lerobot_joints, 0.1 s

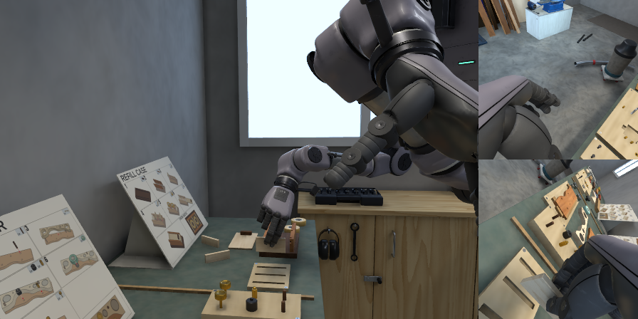R joints -21 11 121 32 -62 -65, 366 -257 96, 32 -17 -93, 50 87 1, 2, tips 14 38 124, 21 55 125, 5 55 125, -11 40 59, -27 38 54. L joints 33 5 94 -35 -108 118, 572 421 367, 63 13 -77, 49 -84 25, 96, tips 15 12 123, 26 -105 124, 5 -106 125, -16 -106 122, -40 -102 103. Torso joints 668. Base. Camera 793 647 439, -35 -93 -13, -93 36 -2
{"right_j1.pos": -21.4, "right_j2.pos": 11.3, "right_j3.pos": 121.2, "right_j4.pos": 32.2, "right_j5.pos": -62.1, "right_j6.pos": -65.2, "right_grip.pos": 2, "right_thumb_x.pos": 14.3, "right_thumb_y.pos": 38.3, "right_thumb_z.pos": 124.2, "right_index_x.pos": 21.1, "right_index_y.pos": 55.2, "right_index_z.pos": 125.4, "right_middle_x.pos": 5.0, "right_middle_y.pos": 55.2, "right_middle_z.pos": 125.3, "right_ring_x.pos": -11.4, "right_ring_y.pos": 40.0, "right_ring_z.pos": 59.3, "right_little_x.pos": -27.2, "right_little_y.pos": 37.9, "right_little_z.pos": 54.1, "left_j1.pos": 32.9, "left_j2.pos": 4.6, "left_j3.pos": 94.5, "left_j4.pos": -35.1, "left_j5.pos": -107.7, "left_j6.pos": 118.4, "left_grip.pos": 100, "left_thumb_x.pos": 15.0, "left_thumb_y.pos": 12.0, "left_thumb_z.pos": 123.1, "left_index_x.pos": 25.9, "left_index_y.pos": -105.4, "left_index_z.pos": 124.4, "left_middle_x.pos": 5.0, "left_middle_y.pos": -106.2, "left_middle_z.pos": 125.3, "left_ring_x.pos": -16.1, "left_ring_y.pos": -106.3, "left_ring_z.pos": 121.7, "left_little_x.pos": -39.7, "left_little_y.pos": -102.0, "left_little_z.pos": 103.2, "t1.pos": 667.7, "forward.pos": 0.0, "left.pos": 0.0, "turn_left.pos": 0.0}

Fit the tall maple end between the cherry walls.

{"right_j1.pos": -29.5, "right_j2.pos": 27.2, "right_j3.pos": 126.5, "right_j4.pos": 40.0, "right_j5.pos": -52.9, "right_j6.pos": -56.5, "right_grip.pos": 0, "right_thumb_x.pos": 18.8, "right_thumb_y.pos": 68.5, "right_thumb_z.pos": 109.2, "right_index_x.pos": 20.1, "right_index_y.pos": 38.0, "right_index_z.pos": 117.7, "right_middle_x.pos": 5.0, "right_middle_y.pos": 40.0, "right_middle_z.pos": 117.3, "right_ring_x.pos": -11.4, "right_ring_y.pos": 41.0, "right_ring_z.pos": 57.3, "right_little_x.pos": -27.2, "right_little_y.pos": 38.9, "right_little_z.pos": 52.5, "left_j1.pos": 32.9, "left_j2.pos": 4.5, "left_j3.pos": 94.5, "left_j4.pos": -35.1, "left_j5.pos": -107.7, "left_j6.pos": 118.4, "left_grip.pos": 100, "left_thumb_x.pos": 15.0, "left_thumb_y.pos": 11.9, "left_thumb_z.pos": 123.1, "left_index_x.pos": 25.9, "left_index_y.pos": -105.4, "left_index_z.pos": 124.4, "left_middle_x.pos": 5.0, "left_middle_y.pos": -106.2, "left_middle_z.pos": 125.3, "left_ring_x.pos": -16.1, "left_ring_y.pos": -106.3, "left_ring_z.pos": 121.7, "left_little_x.pos": -39.7, "left_little_y.pos": -102.0, "left_little_z.pos": 103.2, "t1.pos": 667.7, "forward.pos": -0.2, "left.pos": -0.1, "turn_left.pos": 0.0}
